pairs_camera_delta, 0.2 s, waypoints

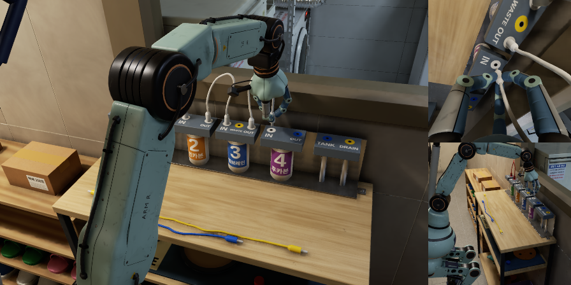R 155 -75 1002, 20 64 74, 30 -76 57, 9, tips 0 -13 145, 11 6 145, -11 6 145. Base. Camera 718, -5 -82 -57

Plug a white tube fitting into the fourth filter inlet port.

position x=-1 y=+5 z=+5 rotation rx=-1.1 ry=+0.7 rz=-0.9 grip=-9 thumb thumb_x=+0 thumb_y=+15 thumb_z=-8 index index_x=-19 index_y=-10 index_z=-13 middle middle_x=+20 middle_y=-10 middle_z=-13 | base forward=+0 left=+0 turn_left=+0.0
